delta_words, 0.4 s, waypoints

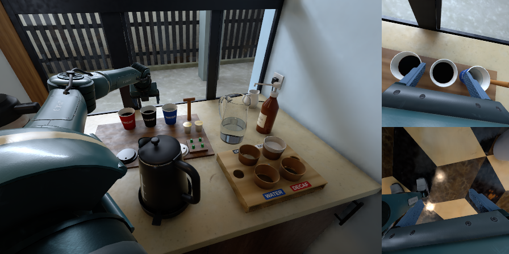R 302 934 -292, 1 100 -1, 73 -1 -68, 110. L -210 418 763, -10 86 50, 98 0 20, 93. Base. Head 44 37. Camera 1422, 0 60 80, 100 0 0

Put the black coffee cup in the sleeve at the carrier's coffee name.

R right 0 L down 33 away 1 ccw 1 close 3 B500500500
